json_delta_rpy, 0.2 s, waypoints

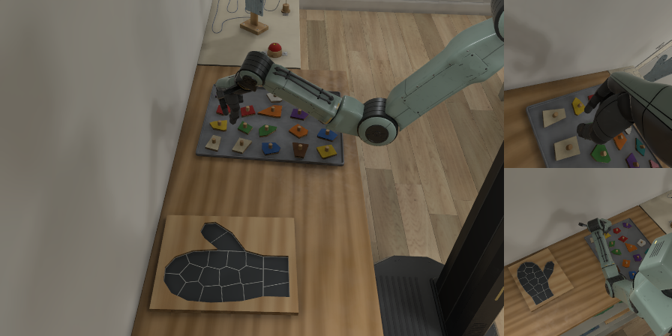R 706 -211 111, 1 -1 -100, 51 -86 2, 14, tips 19 32 149, 21 77 150, 7 52 89, -13 48 79. Base. Camera 586 976 1046, 3 -72 -70, -100 -5 1

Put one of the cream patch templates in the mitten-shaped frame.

{"arm": {"position": {"x": 13.4, "y": 4.9, "z": -14.7}, "rotation": {"roll": -0.2, "pitch": 0.0, "yaw": -4.5}, "grip": 0.09, "thumb": {"thumb_x": 0.0, "thumb_y": 3.1, "thumb_z": 0.1}, "index": {"index_x": 0.0, "index_y": -1.2, "index_z": 0.0}, "middle": {"middle_x": 0.5, "middle_y": 0.0, "middle_z": -1.5}, "ring": {"ring_x": 0.0, "ring_y": 0.0, "ring_z": -0.9}}}
